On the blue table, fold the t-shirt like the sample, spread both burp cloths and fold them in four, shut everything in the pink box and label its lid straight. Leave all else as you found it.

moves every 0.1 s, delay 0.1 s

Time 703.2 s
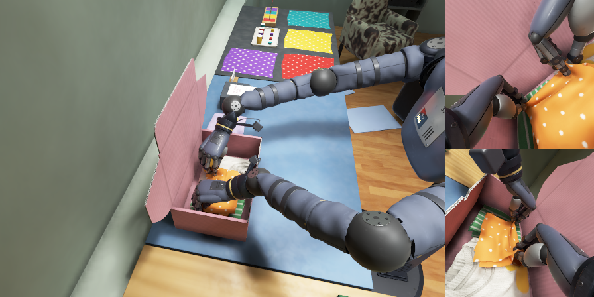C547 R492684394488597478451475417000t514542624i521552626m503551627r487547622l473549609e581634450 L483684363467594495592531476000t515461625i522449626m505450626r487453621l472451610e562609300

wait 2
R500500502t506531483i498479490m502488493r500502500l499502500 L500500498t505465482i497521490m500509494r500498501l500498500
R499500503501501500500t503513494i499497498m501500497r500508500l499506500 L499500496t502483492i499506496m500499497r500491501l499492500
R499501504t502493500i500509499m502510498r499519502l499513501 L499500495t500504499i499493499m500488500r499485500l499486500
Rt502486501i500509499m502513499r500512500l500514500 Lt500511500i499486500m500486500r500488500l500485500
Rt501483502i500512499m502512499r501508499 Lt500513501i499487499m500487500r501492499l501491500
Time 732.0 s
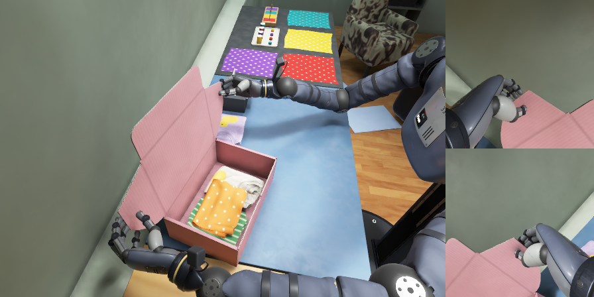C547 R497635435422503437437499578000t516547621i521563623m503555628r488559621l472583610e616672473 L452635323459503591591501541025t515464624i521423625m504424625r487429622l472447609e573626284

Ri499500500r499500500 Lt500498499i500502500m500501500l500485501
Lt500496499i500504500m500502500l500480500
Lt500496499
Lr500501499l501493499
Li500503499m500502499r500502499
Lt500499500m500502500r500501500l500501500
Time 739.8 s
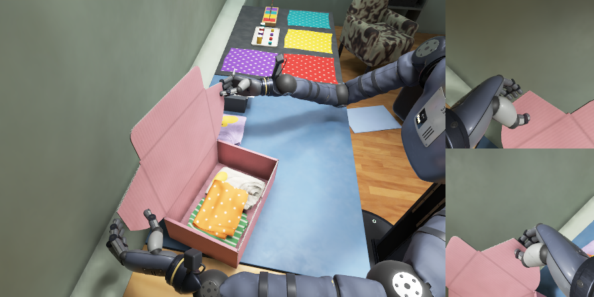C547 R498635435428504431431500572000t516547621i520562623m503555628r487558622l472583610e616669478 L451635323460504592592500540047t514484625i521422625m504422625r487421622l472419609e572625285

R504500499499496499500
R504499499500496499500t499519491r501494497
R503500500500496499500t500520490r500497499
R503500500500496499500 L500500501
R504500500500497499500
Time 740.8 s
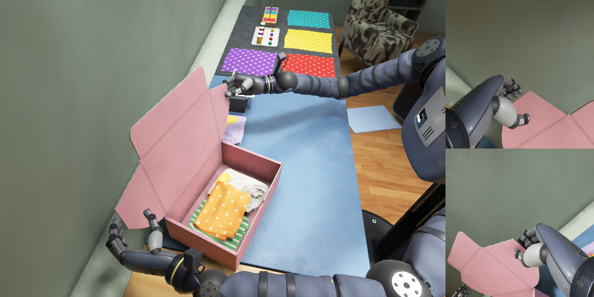C547 R502635434436503424423500564000t516546622i520561623m503554628r487555621l472583610e618666486 L451635323460504592592500540047t515484625i521422625m504422625r487421622l472419609e571625286

hold
hold
R498500502500499500500 L503499497
R495500503500498501500 L504499493
R495500504501498501500 L505500491500499500500
R495500504501499501500 L505500492
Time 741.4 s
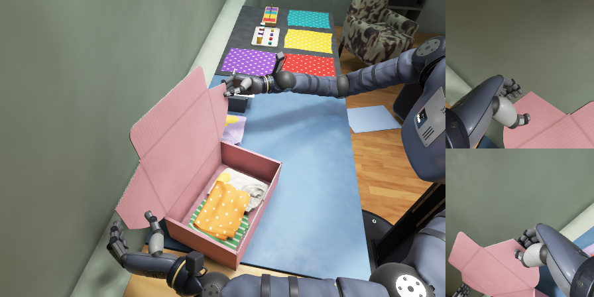C547 R501635435437503422422499563000t516546622i520561622m503554628r487555622l472583610e618665487 L452635321460504591591500540047t515484625i521422625m504422625r487421622l472419609e572625284

R495500505500499501500t499521489r500499500 L505500493
R495500505500498501500 L505500494
R494500505500499501500 L505500496
R495499505500499501500 L505499497
R495499505500498501500 L505499497
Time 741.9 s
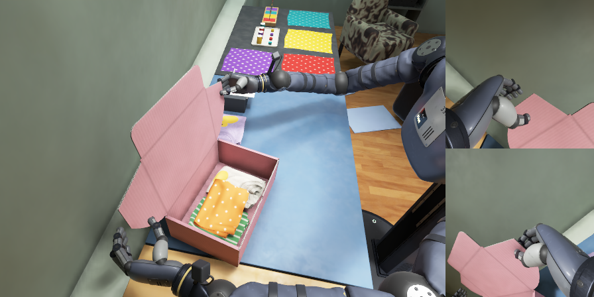C547 R498635437438502421421496562000t516546622i520561622m503554628r487555622l472583610e617662488 L455635318459504591591500541047t515484625i521422625m504422625r487421622l472419609e575625281

R495499505501498501500 L506500498
R494500506501498501500 L506500499
R494499506500498501500t499520490i500500501r501495498 L505499498
R495500506500498501500 L505499498
R495500506500499501500 L505500498
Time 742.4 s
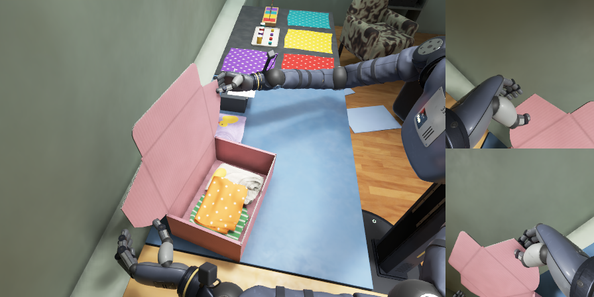C547 R495635440441501419419493559000t516546622i520562623m503554628r488553621l472583610e615658491 L457635316459504591591500541047t515484625i521422625m504422625r487421622l472419609e578625277

R495500506500499501500i500498499 L505500499
R495500506500498501500 L504500499
R495499507500498501500 L504499500
R495499507 L504499500
R495500506501499500500t498521489i500499499r500498499 L504499500
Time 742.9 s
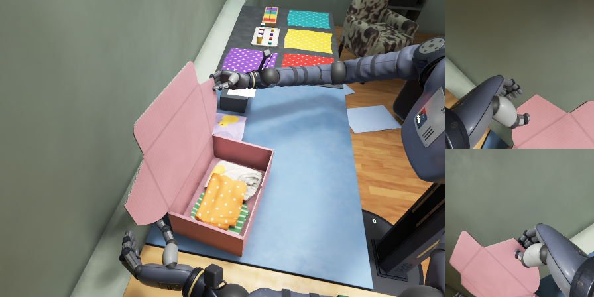C547 R492635443444499417418490556000t517546622i520561623m504553628r488552621l472583610e613653494 L460635316459504591591500541047t515484625i521422625m504422625r487421622l472419609e580625275

R495500505501499501500 L504500501
R495499506500499501500 L503500502
R495500506500498500500i500499500r500499500 L503500502
R495499507 L504499503
R496500507500499500500 L503500503
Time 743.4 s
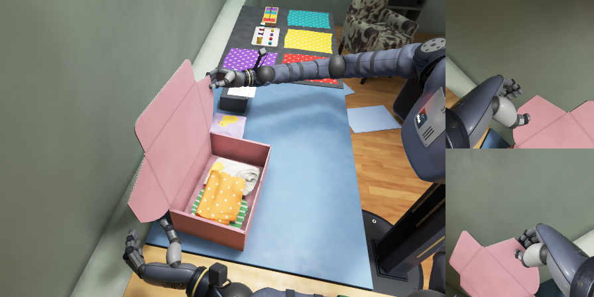C547 R489635446446499416417488554000t517546622i520562623m504553628r487553621l472583610e611648496 L461635317459504591591500541047t515484625i521422625m504422625r487421622l472419609e581625274

R498500504r500501500 L502500501
R499499502500500500500
hold
Rt498520490i500499500r501496498
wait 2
L495499502
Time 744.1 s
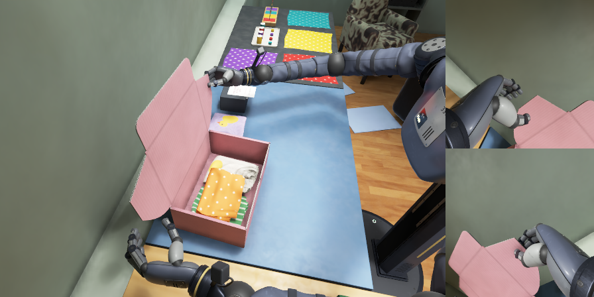C547 R488635448446498416417487554000t517546622i520562623m504553628r488552621l472583610e610646497 L462635317459504591591500541047t515484625i521422625m504422625r487421622l472419609e582625273

L489499505
L487500507
Rr500498499 L488500507
L490499507
L491500507
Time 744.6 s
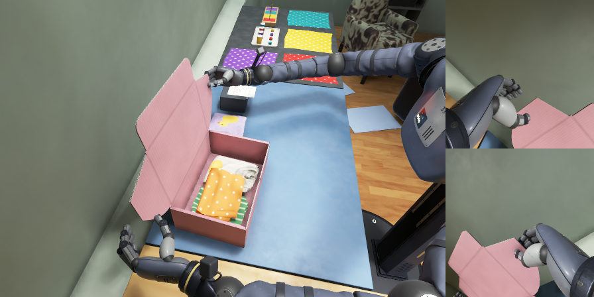C547 R488635448446498416417487554000t517546622i520562623m504553628r488552621l472583610e610646497 L457635320459504591591500541047t515484625i521422625m504422625r487421622l472419609e577625278

L492500508500500498500
L492499510499500497500
Rt498521489i501500500r500499500 L494499511499501496500
L496499512499501496500
L499499511499500497500
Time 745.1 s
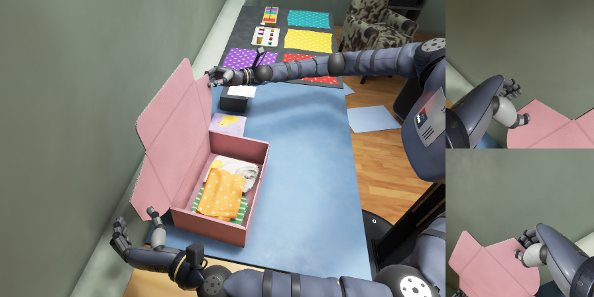C547 R488635448446498416417487554000t517546622i521562623m504553628r488552621l472583610e610646497 L453635325460506592592497540047t515484625i521422625m504422625r487421622l472419609e573623283

L502500511e500493499
L503500512e500495499
L503500512e501498499
Ri499500500m503472480r500499500 L502499508
L501499502
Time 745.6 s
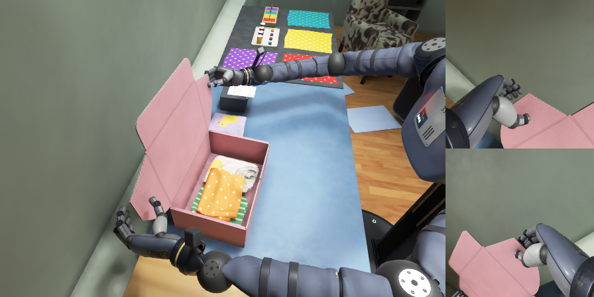C547 R488635448446498416417487554000t517546622i521562623m504553628r488552621l472583610e610646497 L453635331461508592592494540047t515484625i521422625m504422625r487421622l472419609e572620284

Rr500501500
Rt497520490i500497499r500502501
Lt500495500i500504500m500504500r500504500l500503500
Rr501497498 Lt500494500i500505500m500505500r500505500l500504500
Rr500497498 Lt500494500i500505500m500505500r500505500l500504500
R501500499 Lt500494500i500505500m500505500r500505500l500504500
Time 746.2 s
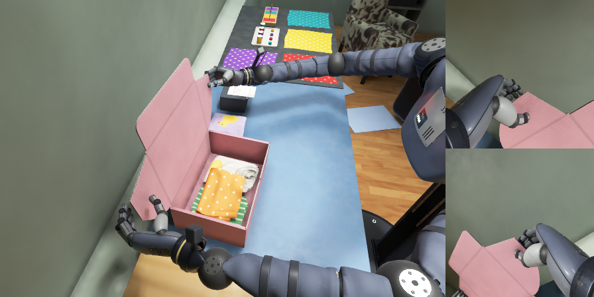C547 R488635448446498416417487554000t516546622i520562623m503553628r488553622l472583610e610646497 L453635332461508592592494540041t515481625i521425625m504425625r487424622l472422609e572620283

Rr500497499 Lt500494500i500505500m500505500r500505500l500504500
Lt500495500i500505500m500505500r500505500l500505500
Lt500494499i500505500m500505500r500505500l500505500
Rt497521489r500499500 Lt500494499i500505500m500505500r500505500l501505500
Li500505500m500505500r500505500l501505500
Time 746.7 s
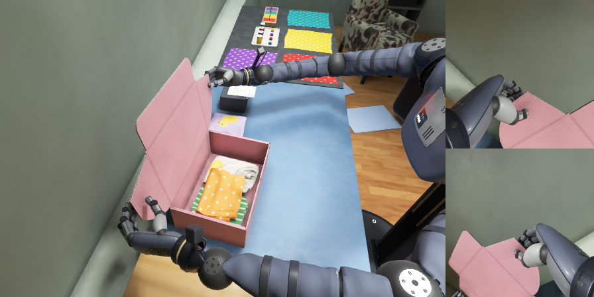C547 R488635448446498416417487554000t516546622i520562623m503553628r488552621l472583610e610646497 L453635332461508592592494540025t515472625i521432625m504433625r487432622l472429609e572620283

Lt500497500i500505500m500505500r500505500l500505500
Rr500501500 Lt500497500i500506500m500505500r500505500l500505500
Lt500497500i500506500m500505500r500505500l500505500
Lt500497500i500506500m500505500r500505500l500506500
Rt497520490i500499500r501497499 Lt500497500i500506500m500505500r500505500l500506500
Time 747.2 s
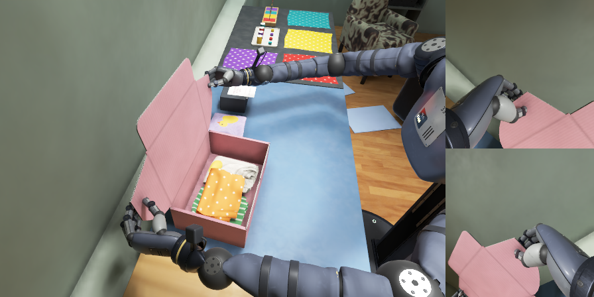C547 R488635447446498416417487554000t516546622i520562623m503553628r487553621l472583610e610646497 L453635332461508592592494540011t515466624i521441626m504441625r487440622l473437609e572620283

Lt500496500i500505500m500505500r500506500l500506500
Lt500501500i500501499m500505500r500506500l500500499
Lt501492498i499506498m500501499r500506500l501502499
Lt503477491i499513495m500504497r501504498
Lt505465483i498519492m501507495r501506497l500501500
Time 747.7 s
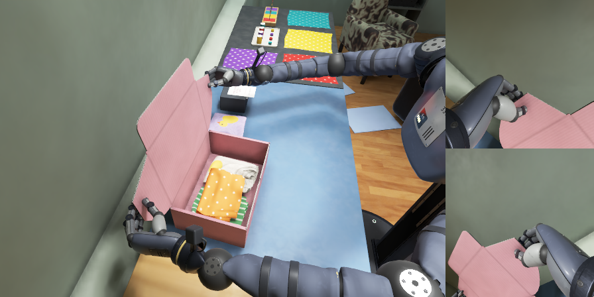C547 R488635447446498416417487554000t516546622i520562623m503553628r488552621l472583610e610646497 L453635331461508592592495540004t515466625i521445626m504447625r487447623l472441609e572620283

Rt497521489r500499500 Lt505463480i498520490m501508495r501506497l500501500
Lm500508496r501505498l500501500
Rr500501500 Lt503465481i495519491m500508496
Ll500502500
hold
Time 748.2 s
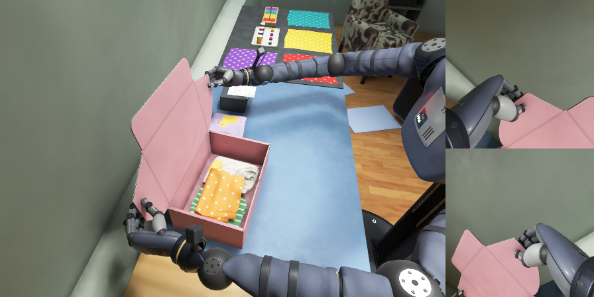C547 R488635447446498416417487554000t516546622i520562623m503553628r488553621l472583610e610646496 L453634332461508592592495539000t516461623i522448625m504448624r488449622l472443609e572620283

Rt497520490r500497499
Ll501502499
hold
Rt497521489i500500499r500500499
hold
hold
Ri500499500r500498499
hold
hold
hold
Lm500507497r501506497l502502500
Rt498522489r500499500
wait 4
R504499498500501499500 L503500499
R508498496499502498500 L506500499500498500500
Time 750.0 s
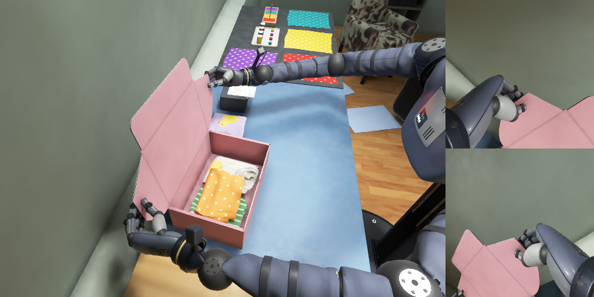C547 R488635447446498416417487554000t516546622i520562623m503553628r487552621l472583610e610646496 L453634332461508592592495539000t516462623i522448625m505449624r488449621l473444609e572620284

R510498495499503498500 L508500498
R509498495499503499500t497522488i500500501r501500500 L509500498500498500500
R508499495499503499500 L509501499500497500500
R508499495499503498500 L508500500
R507499494499503498500t496520490i500497498 L508501500501498500500
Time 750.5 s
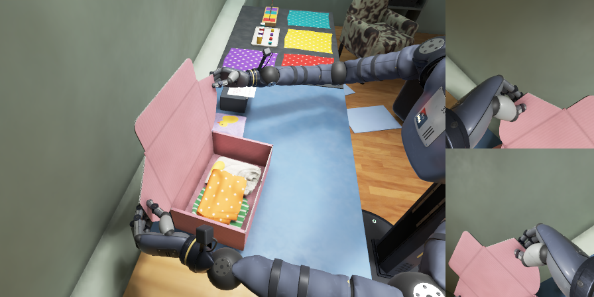C547 R492634446441499419420489559000t516546622i520563624m503553628r488553621l472583610e614655493 L457634331458507591591495542000t516461623i522448625m505449624r488449621l473444609e576621279

R506499494499503498500 L508501500501498501500
R506500494499504498500 L509501501500497500500
R505500493499504499500t497521489i500499500 L509500501500497500500
R505500493499504499500 L509501502500497500500t503467482l500502499
R504500493498504498500 L509501503500497500500
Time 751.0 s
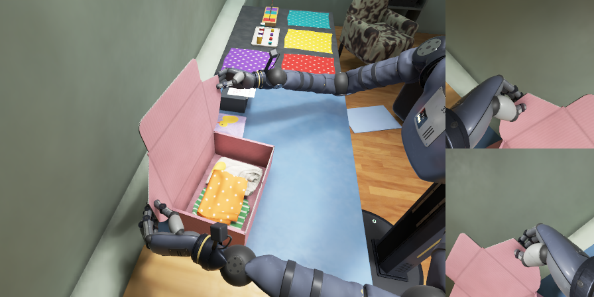C547 R495634444435499424424491565000t516546622i520562622m503553628r488554621l472583610e617663487 L462634330454507589589496546000t516461623i522448625m505449625r488449622l474444609e580625275

R504500492498504498500e501509489 L509501504500497500500
R503501492499503498500e501508489 L509501504501498500500
R503501491499503498500e500510485 L509501504501498500500
R503501491499504498500e500511484 L509502505500497500500
R502500490499504498500t497521489i500500499 L509502505500497500500
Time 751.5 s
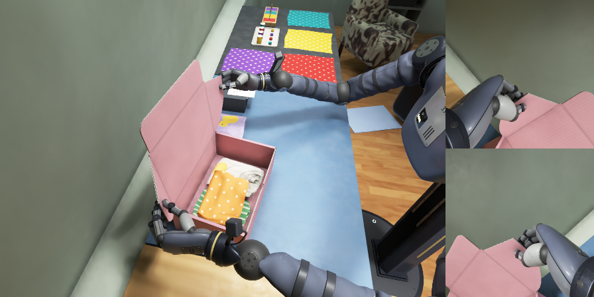C547 R498634442429499429430493571000t516546622i520562623m503554628r488555622l472583610e619669480 L466633330449506586586497551000t516460623i522448625m505449625r488449621l474446608e585630272

R502501490499504498500 L509502506500498500500e506516501
R502502490499504498500 L508503506501498500500e507518502
R501502490498505498500 L508503506501497500500e506516502
R501502489498505498500t497521489i500500501 L508503506501496500500e505513502
R501502489499504498500 L508503506500497500500e505513502
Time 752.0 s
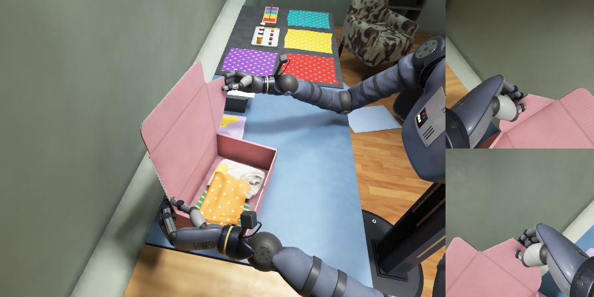C547 R500633440423500437437495577000t516547622i521562622m503554628r488556622l472583610e619675472 L471633332444506582583498556000t516460623i522448625m505449624r488449621l474446608e589637271

R501502489499504498500 L508504507500497500500e505514503
R500502489499505498500t497520490i500497499m503471480r500496499e498504484 L508504508501497500500e505515505
R500502488499505498500e497502487 L507504508501497500500e504516506
R500501489499504498500e497502489 L506504507501497500500
R499501491i500499499r501494498e497501493 L504504505
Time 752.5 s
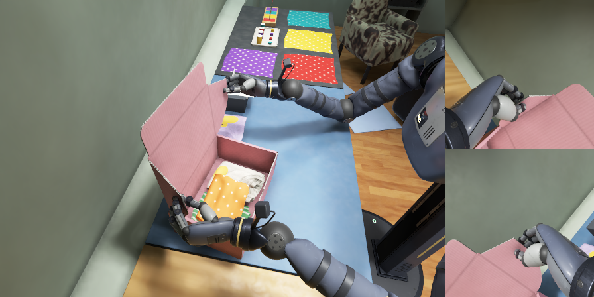C547 R501633438416501445445496583000t516547622i521562623m503555628r487557623l472583610e619678464 L475633334438505578578499562000t516461623i522449625m505449624r488450621l474446608e592644272

R498502493499500499500e498499497
hold
R497502495
hold
Rt498521489i500499500 Li498517492m500506497l499499500
R498501495499500499500
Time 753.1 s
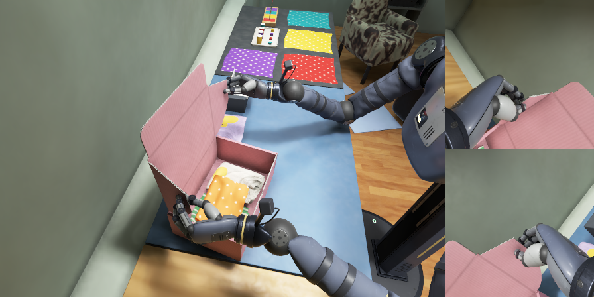C547 R502633436415501447447497585000t516547622i521562622m503555628r488557623l472583610e619678462 L477633334436505577577499564000t516461623i522449625m505449624r488450621l474446608e593646273

R498502495499502498500e497500496 L499504502500501500500
R498502495499504498500e496500495 L499504502500502500500
R498501494498504498500e496499493 L498504502500503500500
R498501494498504498500e495499493 L498504502500503499500
R498502494499505498500e495498494 L499504502501503499500
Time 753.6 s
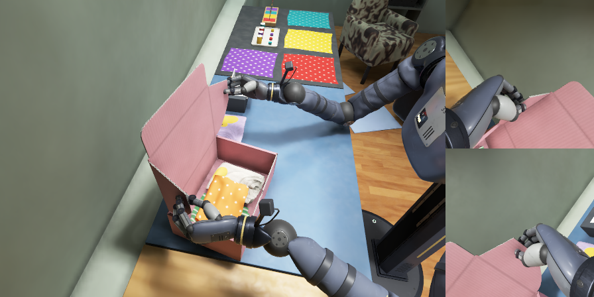C547 R502633436412502452452498588000t516547622i521562623m503555628r488557623l472583610e618678460 L477633334438504578578500563000t516461623i519449625m504449624r488450621l473445608e593646273

R498502494499505498500t499521489i500500501e495498494 L499505502501503500500
R497501494499505498500e494497494 L499505502501503500500
R497501494499505498500e493497495 L499505502501503499500
R497501494499505498500t499519490i500497498e493497495 L498504502501503499500t502466482i500518491m500505498r500503498
R497502494499505498500e493497496 L498504503500503499500
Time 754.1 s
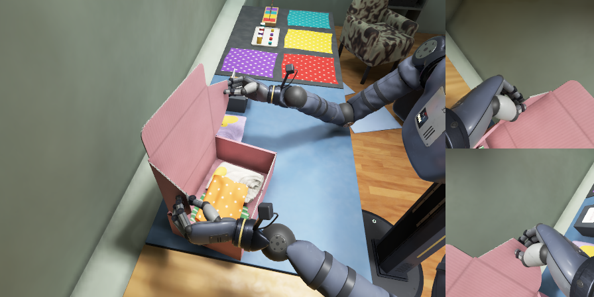C547 R502634436408503461461499592000t516547622i521563624m503555629r487558624l472583610e616677458 L477633334441504580580500559000t516461623i519449625m504449624r488451621l473445608e593644272

R498502494499505498500e493497496 L499505502500503499500
R498501494499505499500e493496496 L499504502501503500500i498516492
R497500494499505499500t499520490i500499500r501492497e493496496 L499504502501503500500
R497501495499505499500e492495496 L499504502500503500500
R498501495499505499500e492495497 L499504503500503499500
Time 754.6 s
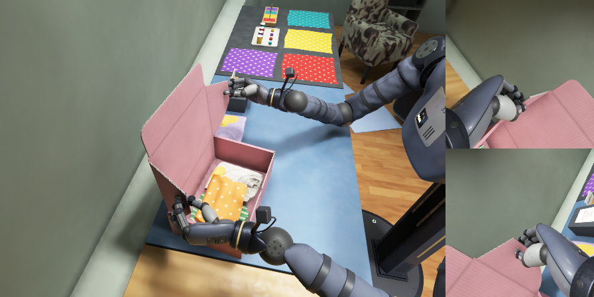C547 R502634435404503471471500596000t515547622i521562623m503555629r487558624l472583610e614676457 L476633334444503582582500557000t516461623i521448625m504448624r487450620l473445608e593643271

R498501495499505499500e492495496 L499504503500503499500t501467482i499518491r501503499
R498500495499505499500 L500504503500503499500
R498500496499505499500 L500504503500503500500
R498500496499505499500 L499504503501504500500
R498500496499505499500 L499504503501504499500
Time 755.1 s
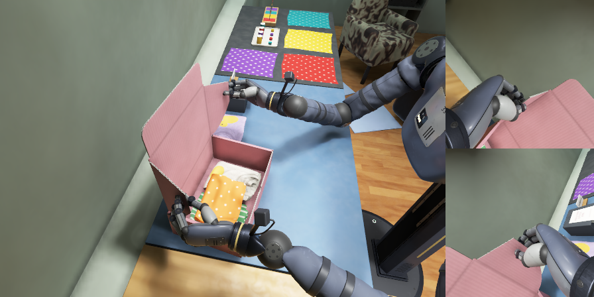C547 R502634435402504481481500598000t515546622i521563623m503555629r487558624l472583610e611675454 L476633334446504584584501554000t516461623i521448625m504448624r488450620l473445608e593641271

R498500496499506499500 L500504503500503499500
R498500497499506499500t500521490i499500500r501491496 L500504503500503499500
R498500497500506499500 L500504503500504499500
R498500498500505499500
R498501498499503499500
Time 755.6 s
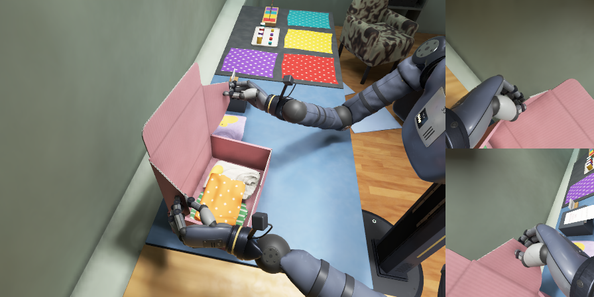C547 R502634434400504491491500600000t515546622i520563623m503555629r487559624l472583610e609674449 L476634334450504586586500550000t516461623i521448625m504448624r488450620l473445608e592638270

hold
R498501500499501499500 L500504504501502500500t500467482m501507497r500502499
hold
Rt501521489i501501500m503471480r501490496 L500504504500502499500
hold
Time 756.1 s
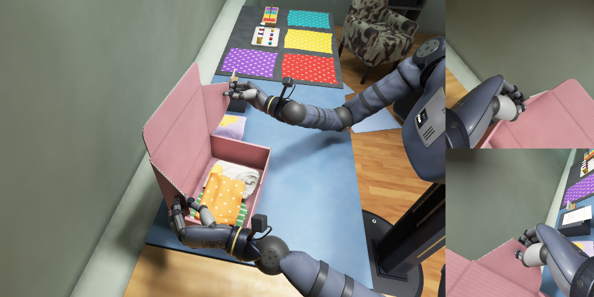C547 R502634434400504493493500600000t515546622i520563623m503555629r487559624l472583610e609674448 L476634334450503587587500550000t516461623i521448625m504448624r487450620l473445608e592639270

Rt501520491i501496499
hold
R498501499499501499500 L501504505
R499501498499503499500t501520489i500498499m503470479e495496499 L503504506
R500501498499505499500e493494499 L504504506
R501501497499506499500e492494497 L505504507
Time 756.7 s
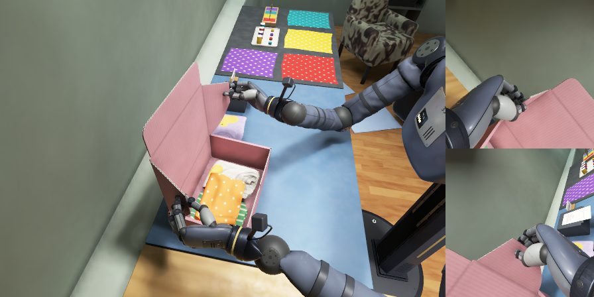C547 R502634434400504495495500600000t515546622i521562623m503555629r487559624l472583610e608673448 L476634334450504587587500550000t516461623i521448625m504448625r487450620l473445608e592638269

R501501495499506499500e492494496 L506503507501501500500
R501501495499506499500t501520490i499499500r501489495e492494496 L506503508
R500501495499505499500e492493495 L506503508
R500501494499505499500e492493495 L506503509
R500501494499504499500e492493496 L507503510500501500500
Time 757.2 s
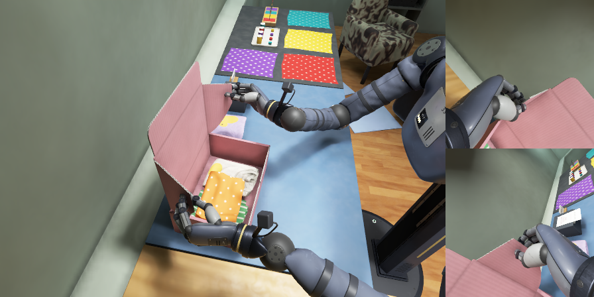C547 R503634433400504505505500600000t515546621i520562623m504555629r487559624l472583610e605671447 L479634335449503586586500551000t515461623i521448625m504447625r487449621l473445608e594640269

R500501493499503499500e493494497 L507504511500500499500
R500501493e494494498 L506503512501500499500t499467482i499518492
R499501492498501500500t501519491i500498499e494494498 L506503513501500500500
R499501492498501500500e493494498 L506504512500500500500
R499501490499501499500e493494498 L506504512500499499500i501520490m500509496
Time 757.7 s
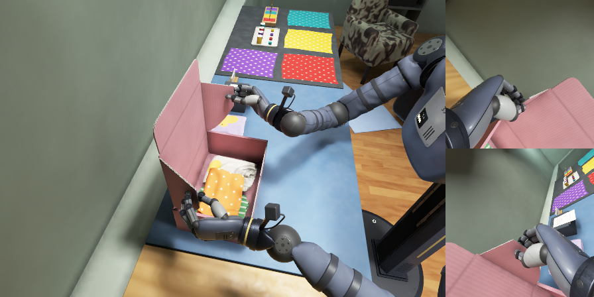C547 R504634430401503511511500599000t515545622i520561622m504555629r487558623l472583610e602667447 L482634338446503584584500554000t514461623i519448625m504447625r487449621l473445608e595645271

R498501491t502522490r501491496e493493498 L505504511500499499500
R498501492e495494499 L505504511501498499500
R497500493498498500500t502523489m503471480r501493497e495494501 L506503511501497499500i500519491
R497500493e495495502 L506503512500497499500
R498500493499498500500t502525487r501495498e495495502 L505503511500497500500
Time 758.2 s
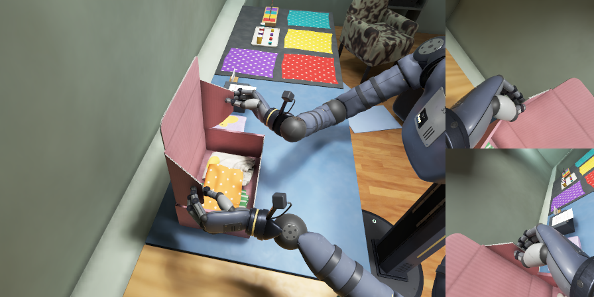C547 R504634426401504512512500599000t515543623i520560622m504555628r487555622l472583610e599664447 L485635342441503580580500559000t514461623i520448625m503447625r487449621l473445608e596650273

R498501492499497499500e496494503 L505504511500497500500
R497500493e496494503 L504503511500497499500
Rt502526487r501497499 L503503509500498499500
hold
hold
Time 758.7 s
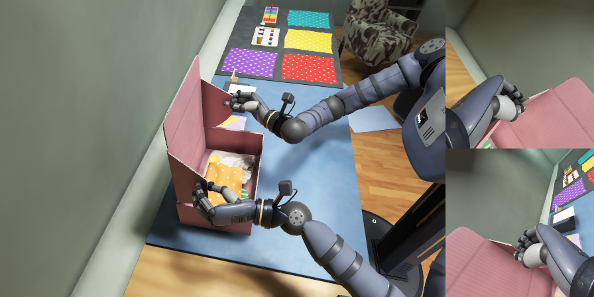C547 R503635424401505510510500599001t515542623i520560622m503555628r487554622l472583610e596662448 L487635345434503575575500566000t514461623i520448625m503447625r487448621l473445608e596655277

hold
hold
R499500498499498501500t503528486r500499500 L501502504500499499500
R498500498499497501500 L503502505500496499500
R498500498499496501500 L504502506501495499500
R498500498499496501500r500500499 L504502505501495499500
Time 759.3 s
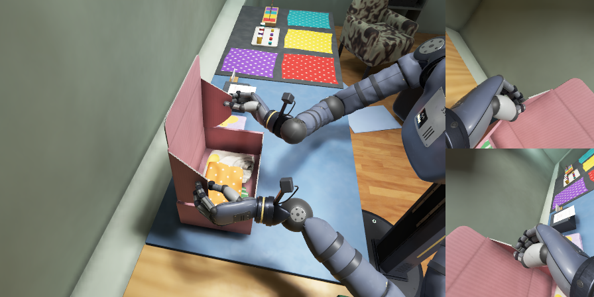C547 R503635423400504509509500600001t515541624i520560622m503555628r488555622l472583610e597662449 L487635345431504573573500569000t514461623i520448625m503447625r487448621l473445608e596657279

R498499497499496500500 L503502504500495499500
R498499496499496500500 L503501505500495500500
R499499496499496501500r500498500 L502501505500494500500t502467483i499517492
R499499495499496501500t503527487m503471481r501495498 L502501505501494499500
R499499495499496501500 L502501506501494499500
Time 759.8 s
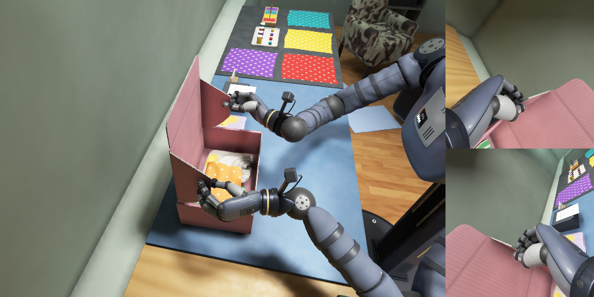C547 R502635423400504504504500600001t515541624i520560622m503555628r487555622l472583610e597663450 L488635346423504564564500577000t514461623i521448625m503447625r487448621l473445608e596662284

R499499495499496501500t503528486 L501500506500495500500t501467482i496513494
R500499495 L501500506500495500500i495512495
R500499494 L501501506500494500500i496513494
R499499493499497501500t502529485r500498499 L501501507500494500500i498517492
R498500493 L500501507500494500500
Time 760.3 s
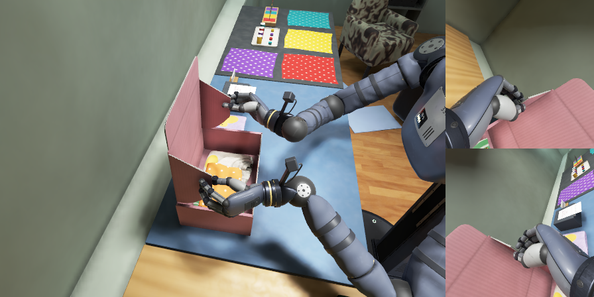C547 R502635421400503501501500600002t516541624i520560622m504555628r488553621l472583610e597663450 L489635348416504554554500584000t514460623i520447625m503447625r487448621l473445608e594666291

R499500493499497500500 L500501508501494500500
R499499493499497500500 L500501508501495499500
R499499493499496501500m503471480r500499500 L500501508500495499500
R499499493 L500501509500495500500
R499499493t503529485m503472481 L500501509500495500500
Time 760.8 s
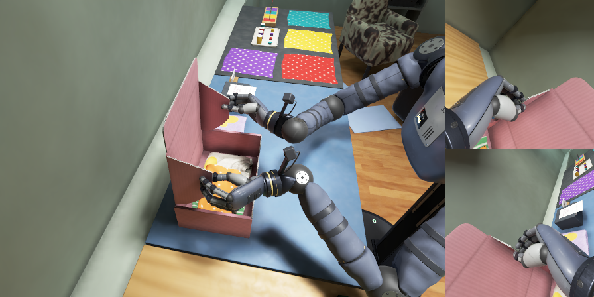C547 R501635420400504499499500600002t515541624i520560622m503555628r488553621l472583610e597663450 L489635350410504543543500590000t514461623i522448625m503447625r487448621l473445608e592669300

R499499492499496500500 L500501509500495500500
R499499492 L499501509501495500500
R499499492498496501500 L499500509501495499500m501510495e493500515
R498499491498496501500 L499500510500495499500
R498499491499495501500t503528486m503472483r500499500 L499501510500496500500
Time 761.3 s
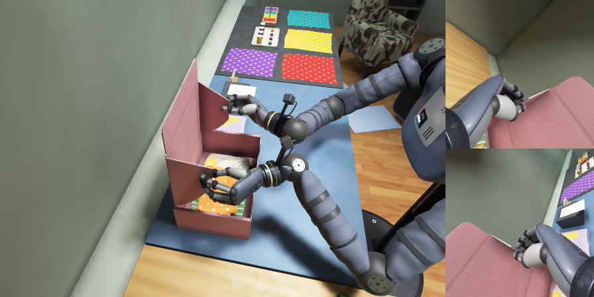C547 R501635418400504497497500600002t515541624i520560622m503556628r488554622l472583610e597663449 L489635352405504531531499595000t514461623i522448625m503447625r487448621l473445608e589671309

hold
L500500506501501500500
Rr500500501
hold
R500498495498497501500r500501501
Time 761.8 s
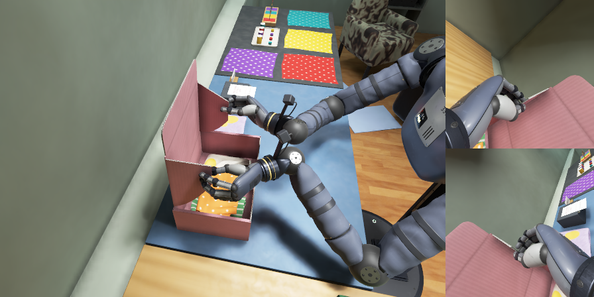C547 R500635417400504496496499600002t515541624i520560622m503557628r487555623l472583610e597663449 L489635353403504525525500597000t514461623i522447625m503446625r487448621l473445608e587671313

Rr499503501 L500500505
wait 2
Rt501515494m501485493r500499500 Lt501483493i499509496m501506497r500501500
Rt500499500m500499500 Lt500501500i500501500m500501500r500501500
R500499495t500498500i500502500m501501500r501501500l500501500 Lt500501500i500499500m500498500r500499500l500498500
Rt501497500i500503501m501502500r501503499l500503500 Lt500502500i500497500m500497500r500497500l500497500
